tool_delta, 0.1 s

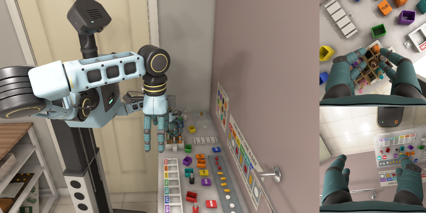R -25 376 546, 0 100 0, 14 0 99, 112, tips 19 -66 131, 19 66 131, -19 66 131, -19 -66 131. L 60 750 1088, 36 90 -25, -58 0 -82, 29, tips 18 23 131, 19 -22 131, -19 -23 131, -19 22 131. Base. Camera 831, -2 46 89, 100 5 0

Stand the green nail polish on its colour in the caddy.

R500500500500500500500 L504479472501502498501t500500500i500500500m500500500r500500500 B500500500
